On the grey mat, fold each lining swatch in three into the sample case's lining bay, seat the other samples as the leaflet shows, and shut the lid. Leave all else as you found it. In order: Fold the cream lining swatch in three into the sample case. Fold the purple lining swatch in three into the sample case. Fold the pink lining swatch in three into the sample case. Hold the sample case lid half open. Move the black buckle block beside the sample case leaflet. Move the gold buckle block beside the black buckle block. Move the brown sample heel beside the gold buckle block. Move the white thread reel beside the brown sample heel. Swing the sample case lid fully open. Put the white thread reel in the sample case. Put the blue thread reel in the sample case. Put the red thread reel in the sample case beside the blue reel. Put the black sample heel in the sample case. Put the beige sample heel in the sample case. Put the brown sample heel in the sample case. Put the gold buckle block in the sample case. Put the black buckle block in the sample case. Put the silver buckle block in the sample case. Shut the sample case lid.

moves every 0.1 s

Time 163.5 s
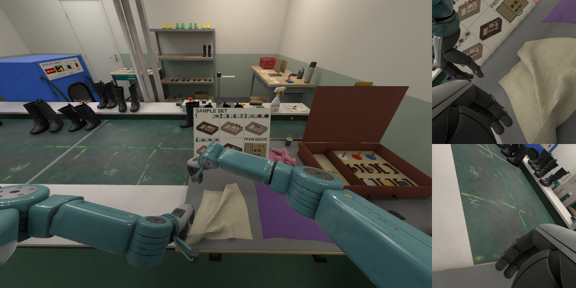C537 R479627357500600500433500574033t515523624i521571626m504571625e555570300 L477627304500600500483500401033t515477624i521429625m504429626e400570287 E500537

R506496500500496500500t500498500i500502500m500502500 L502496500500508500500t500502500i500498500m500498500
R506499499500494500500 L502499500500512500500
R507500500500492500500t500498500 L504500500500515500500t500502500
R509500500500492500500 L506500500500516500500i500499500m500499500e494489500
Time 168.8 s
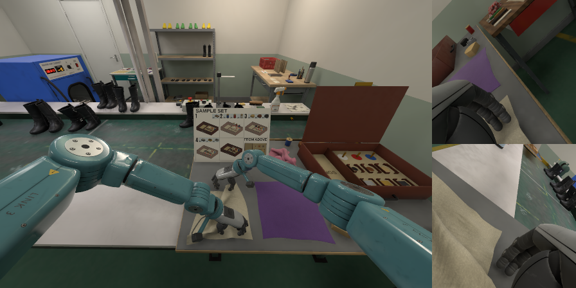C537 R510641354500600500403500525042t515518624i521575626m504576625e576577295 L514641307500600500400500496047t515484624i521423625m504423626e431552304 E500537

R500504500 L500503500
Rt500502500i500498500m500498500 Lt500497500i500502500m500502500
R501504499t500504500i500497500m500499500 Lt500495500i500503500
R502504499t500502500m500498500 Lt501489498i500507499m501504499
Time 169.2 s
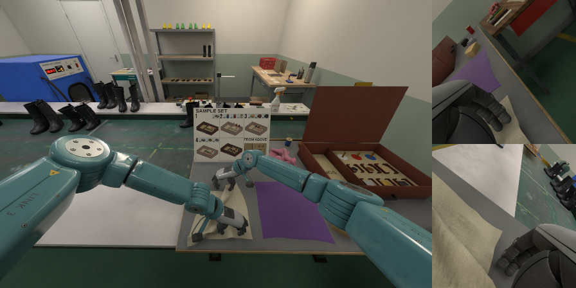C537 R510641354500600500403500525040t515519624i521574626m504574625e576577295 L515641307501600500400501496045t515484625i521424625m504424625e431552304 E500537

R502504499m500499500 L499503500t501484497i499510498m501506498
R502504499t501506499i500496499m500497499 Lt501485498i499510499m500506499
R502504499t500504500i500497500m500496500 Lt501490499i500509499m500505500
R502504499i500495500m500496500 Lt500494499i500508499m500504500
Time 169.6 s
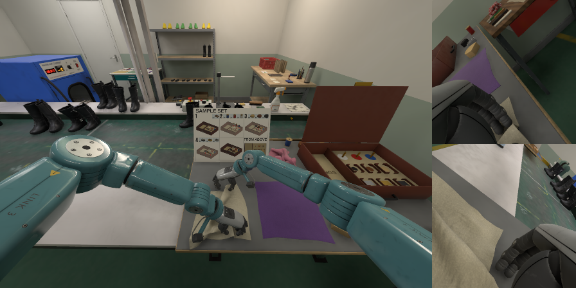C537 R511641354501600500403500525034t515522624i521570625m504572625e577577295 L515641307501600500400501496023t516468622i521430625m504430624e431553304 E500537

R502504499t500503501m500496501 L498503501t500495499i500509499m500505500
R502504499t500503500i500496500m500496500 Lt500495499i500508499m500505500
R502504499t500504500m500496500 L498503501t500496499
R502504499t500504500i500496500m500495500 Lt500496499i500508498m500504499
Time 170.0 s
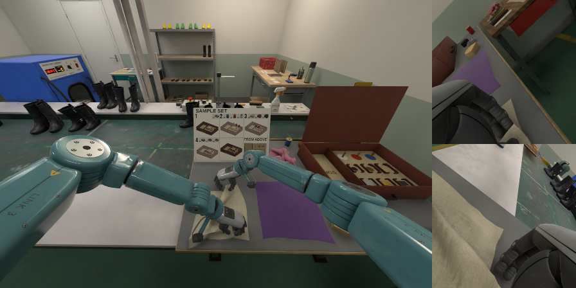C537 R512641353500600500403500525027t515524624i521566625m504567625e577577295 L515641307501600500400501496012t516463621i521436624m504435624e431553304 E500537

R502504499t500504500 Lt500496499i500507498m500504499
Rt500504500i500496500m500495500 Lt500497500
R501504499t500504500 L498503500i500505499
R502504499t500504500i500496500m500496500 L498503500t500498500m500502500
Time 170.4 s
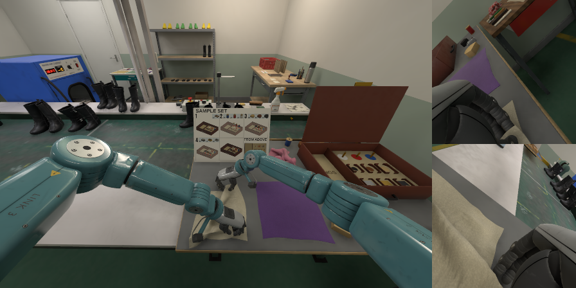C537 R512641353500600500403500525019t515527624i521561625m504561625e578577295 L515641307501600500400501496005t516459621i521441623m504439623e431553304 E500537

R502504499t500505500 Li500504499m500502500
Rt500505500i500496500m500496500 Lt500497499i500505499m500503500
R501504499t500505500 L498504500
R502504499t500501500i500495500m500495500
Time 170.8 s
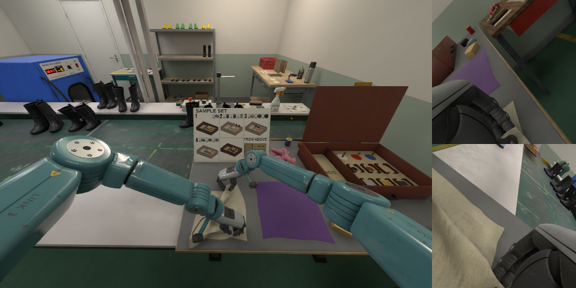C537 R513641353500600500403500525012t515530625i521557626m504557625e579577295 L515641307501600500400501496003t516459621i521443623m504440624e431553304 E500537

R502504499i500494500m500495500 Lt500497499i499504499m500503500
Ri500494500m500495500 L497504500500500501500t500496499
R501504499t500499500i500494499m500494500 Li499505499
Ri500494498m500494499 L497504501i500505499
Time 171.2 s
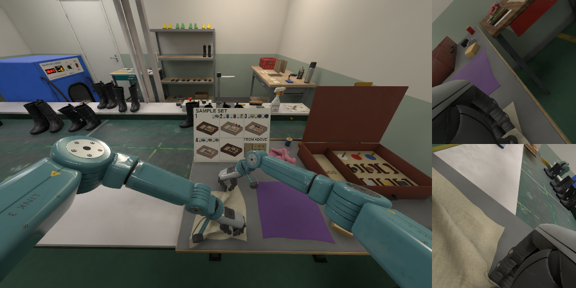C537 R513641353500600500403500525005t515531624i521552626m504551626e579577294 L515641307501600500400501496002t516459621i521443624m504441624e431553304 E500537

Rt500502500i500498499m500499499 L497503501t501495499
Rt501507499i499496499m500499499 Lm500503500
Rt501513497i499493498m500498499 Li500506498
Rt502515495i499490496m500496498 Lt500495498m500502499
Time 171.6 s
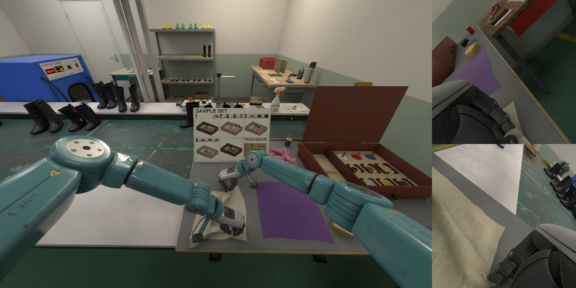C537 R514641353500600500403500525000t515533624i521548625m504549625e579577294 L515641307501600500400501496000t516458622i521443624m504443624e431553304 E500537

R500504500t502515495 Lt500494498i500507498m500502499
Ri499491496m501496498 L498504500m500502499
Ri498491496
Li499507498
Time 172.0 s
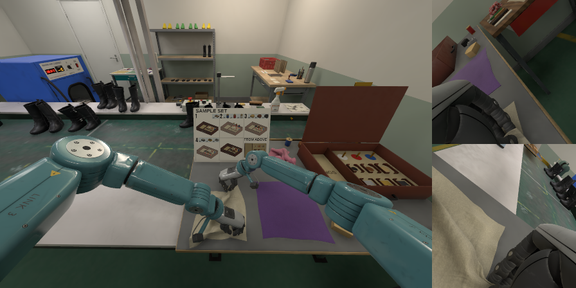C537 R514641353500600500403500525000t515534624i521548625m505548624e579577294 L515641307501600500400501496000t516458622i521443624m504444624e431553304 E500537

L497504500
R499501500 L497501500
R500498501 L497498500m500502500e495503499
R500494501t502515496 L498494501e493503499
R500491501500500500500 L500491500t501493498i500506498e494500499
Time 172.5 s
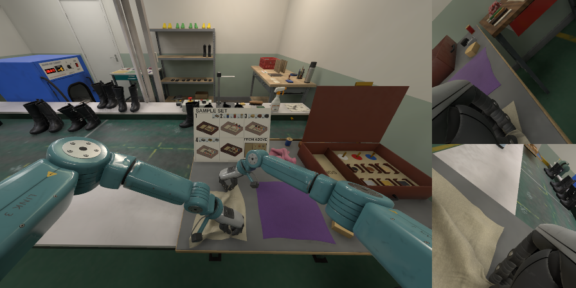C537 R514639353500600500403500525000t515534624i521548625m505548625e580576294 L514640306500600500400500496000t516458622i521444624m504445624e429553303 E500537

R500489501 L500489499m500502499
R500488501500498500500 L499487499500501500500i500507498
R499487502500496500500 L499487500
R499487502500495500500m500495498 L499487500500501500500
